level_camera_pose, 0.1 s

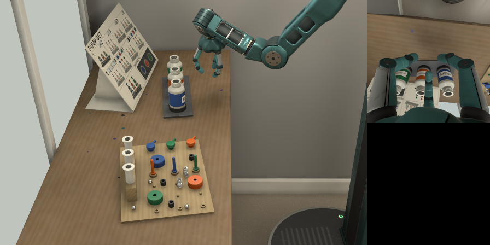R 53 964 1766, -7 100 5, -48 1 -88, 47, tips 0 -34 153, 27 15 153, -27 15 153. Base. Camera 1094, -3 56 83, 100 5 0
R513741691493600505452501412047t500500500i500500500m500500500 B500500500

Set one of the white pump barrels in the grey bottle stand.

R506735686493600503464500407030t500502499i499499499m501499499
